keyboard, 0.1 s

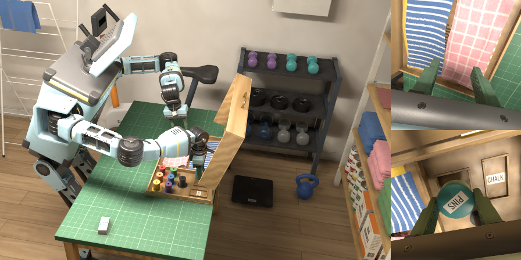R 79 1210 1391, 11 99 -1, -17 1 -99, 53. L -22 1125 1619, 25 97 -3, -95 25 16, 50. Base. Camera 1280, 3 57 82, 100 -4 0

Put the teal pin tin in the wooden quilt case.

R> d1 f1 x3
